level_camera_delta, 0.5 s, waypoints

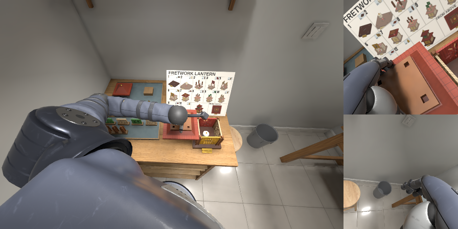R 513 236 154, 0 100 0, 57 0 82, 96, tips 15 -12 123, 21 106 124, 4 106 125, -13 107 122, -28 104 102. L 48 585 337, 5 99 -10, -3 -10 -99, 96, tips 15 -3 126, 21 -120 114, 4 -121 114, -13 -120 113, -28 -116 93. Base. Head 35 56. Camera 767, 0 83 56, 100 0 0

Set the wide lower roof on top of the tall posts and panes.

R500500500t500500500 L616498496501500499492t500476501i500514506m500505501r501503501l500500500 B500500500 E499500
